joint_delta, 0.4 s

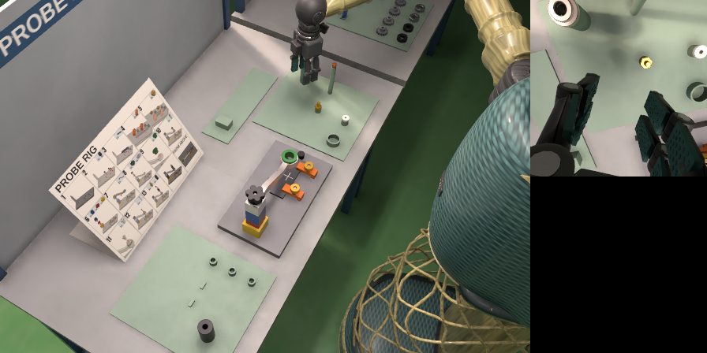R joints 93 73 83 117 89 85 -3, 625 -401 165, 1 1 -100, -73 68 0, 53. Torso joints 749. Base. Camera 401 727 1281, 16 -53 -83, -95 -31 1

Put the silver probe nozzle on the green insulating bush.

R492546496433492491486500 T498 B500500500
